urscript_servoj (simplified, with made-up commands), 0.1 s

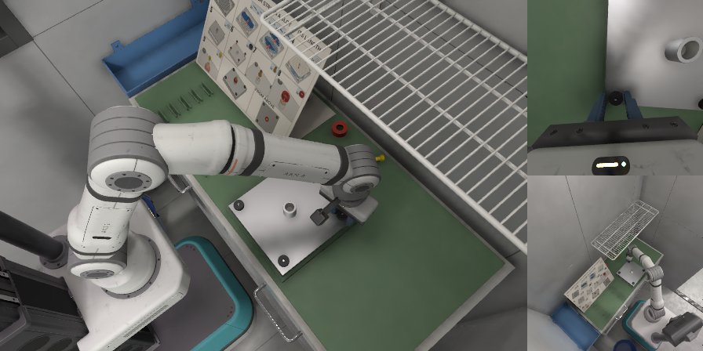R joints 29 26 97 0 57 -39, 533 -257 57, 0 0 -100, -17 98 0, 32. Torso joints 358. Base. Camera 262 -434 868, 21 41 -89, 80 -60 -9
servoj([0.4995, 0.4506, 1.7010, 0.0049, 0.9907, -0.6776])
rq_move(182)
set_torso([0.358])
set_base([0.000, 0.000, 0.0000])

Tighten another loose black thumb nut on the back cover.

servoj([0.5007, 0.4466, 1.7084, 0.0071, 0.9808, -1.1859])
set_base([0.000, 0.000, 0.0001])
